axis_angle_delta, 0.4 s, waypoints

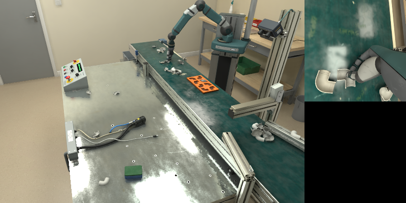R 354 -447 907, 60 4 -80, -80 -6 -60, 0, tips 20 33 125, 20 46 120, 5 40 64. Base. Camera 2287 435 1774, -74 -41 -53, -48 88 0

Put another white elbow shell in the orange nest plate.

position: 0.0 0.0 0.5; rotation: 0.94 0.15 -0.31 0.1; thumb: 0.1 0.4 -0.1; index: 0.0 -0.1 0.0; middle: 0.0 0.0 0.0
base: 0.0 0.0 0.0
